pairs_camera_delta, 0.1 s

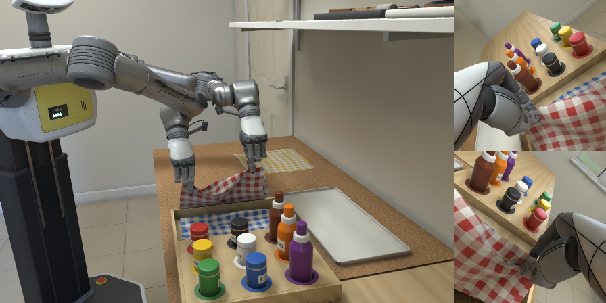R -108 108 1121, 6 97 23, 18 22 -96, 0, tips 18 46 133, 17 61 135, 7 48 67, -11 47 60. L 71 46 1130, 6 97 23, -18 -22 96, 0, tips 18 -47 133, 18 -61 136, 7 -48 68, -11 -46 60. Base. Camera 568, -4 -95 -32

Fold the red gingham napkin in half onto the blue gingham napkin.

R: position x=+1 y=+1 z=-3 thumb thumb_x=+3 thumb_y=+26 thumb_z=-12 index index_x=+6 index_y=-29 index_z=-15 middle middle_x=+0 middle_y=+0 middle_z=+1 ring ring_x=+0 ring_y=+0 ring_z=+0 | L: position x=+1 y=+1 z=-3 grip=+1 thumb thumb_x=+3 thumb_y=-27 thumb_z=-13 index index_x=+6 index_y=+33 index_z=-17 middle middle_x=+0 middle_y=+0 middle_z=+0 ring ring_x=+0 ring_y=+0 ring_z=+0 | base forward=+0 left=+0 turn_left=+0.0
